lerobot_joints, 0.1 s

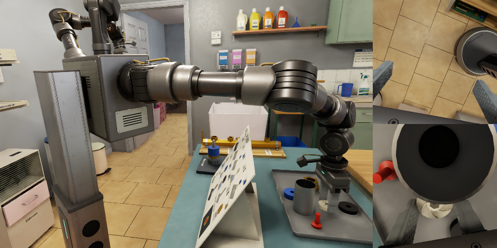R joints 94 73 -122 71 -64 10 141, 417 -676 48, 0 0 -100, 78 63 0, 45. L joints 4 136 15 115 -65 50 90, 378 434 462, 14 -14 -98, -72 -70 0, 110. Torso joints 808. Base. Camera -309 -820 490, 66 71 -27, 73 -69 -3
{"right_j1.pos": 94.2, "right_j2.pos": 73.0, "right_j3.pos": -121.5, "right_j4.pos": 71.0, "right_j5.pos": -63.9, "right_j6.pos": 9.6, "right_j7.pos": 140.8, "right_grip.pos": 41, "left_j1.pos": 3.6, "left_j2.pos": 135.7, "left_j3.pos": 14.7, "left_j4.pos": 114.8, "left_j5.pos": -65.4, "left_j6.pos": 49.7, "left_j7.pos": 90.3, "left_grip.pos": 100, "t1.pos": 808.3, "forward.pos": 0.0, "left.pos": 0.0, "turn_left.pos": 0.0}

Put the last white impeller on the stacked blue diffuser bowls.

{"right_j1.pos": 102.0, "right_j2.pos": 74.3, "right_j3.pos": -118.9, "right_j4.pos": 73.0, "right_j5.pos": -74.5, "right_j6.pos": 8.0, "right_j7.pos": 139.5, "right_grip.pos": 36, "left_j1.pos": 3.5, "left_j2.pos": 135.7, "left_j3.pos": 14.7, "left_j4.pos": 114.7, "left_j5.pos": -65.4, "left_j6.pos": 49.7, "left_j7.pos": 90.2, "left_grip.pos": 100, "t1.pos": 808.3, "forward.pos": 0.1, "left.pos": 0.0, "turn_left.pos": 0.0}
